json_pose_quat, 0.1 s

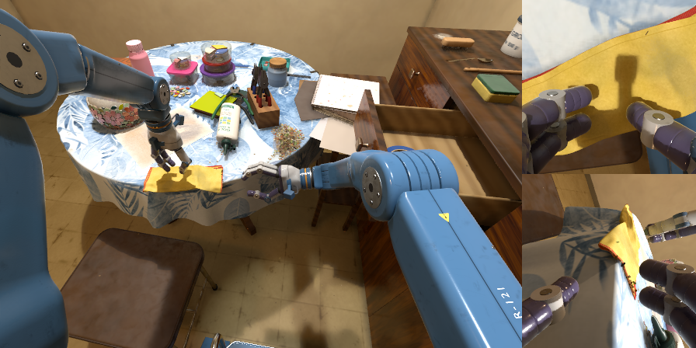R 599 114 769, -9 97 -21, 25 23 94, 45, tips 0 -32 145, 12 31 146, -12 31 146. L 601 329 807, 1 2 -100, -26 -97 -2, 26, tips 0 22 146, 12 -21 147, -12 -21 147. Head 9 47. Camera 154 12 1320, 66 10 -74, 15 -99 0
{"right": {"position": [0.599, 0.114, 0.769], "rotation": [0.114, -0.069, -0.775, -0.618], "gripper": 0.045, "thumb": [0.000, -0.032, 0.145], "index": [0.012, 0.031, 0.146], "middle": [-0.012, 0.031, 0.146]}, "left": {"position": [0.601, 0.329, 0.807], "rotation": [0.009, -0.991, 0.131, -0.003], "gripper": 0.026, "thumb": [0.000, 0.022, 0.146], "index": [0.012, -0.021, 0.147], "middle": [-0.012, -0.021, 0.147]}, "head": [0.150, 0.820]}

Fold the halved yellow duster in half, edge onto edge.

{"right": {"position": [0.600, 0.114, 0.769], "gripper": 0.046}, "left": {"position": [0.602, 0.323, 0.800], "rotation": [0.010, -0.999, 0.049, -0.001]}, "head": [0.148, 0.820]}
